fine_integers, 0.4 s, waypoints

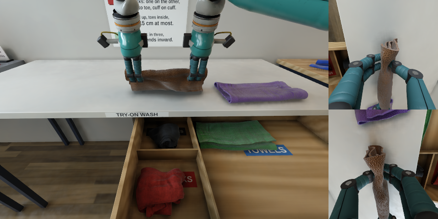R 614 -95 900, 31 0 -95, -95 -1 -31, 6, tips 0 -20 145, 12 2 145, -12 2 146. L 613 87 900, 31 1 -95, 95 0 31, 7, tips 0 16 146, 12 -8 147, -12 -8 146. Base. Head 0 35. Camera 196 0 1063, 81 0 -58, 0 -100 0
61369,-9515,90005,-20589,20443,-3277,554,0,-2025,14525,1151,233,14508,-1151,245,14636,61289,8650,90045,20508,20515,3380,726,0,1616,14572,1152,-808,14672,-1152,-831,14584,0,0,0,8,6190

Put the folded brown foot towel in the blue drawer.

57685,-9643,94750,-19607,19568,-4762,65,0,451,13409,1152,-1338,13646,-1152,-1623,13644,57664,8559,94946,19532,19494,4878,32,0,-950,13299,1151,1188,13665,-1152,949,13722,-22,2,0,3,6198
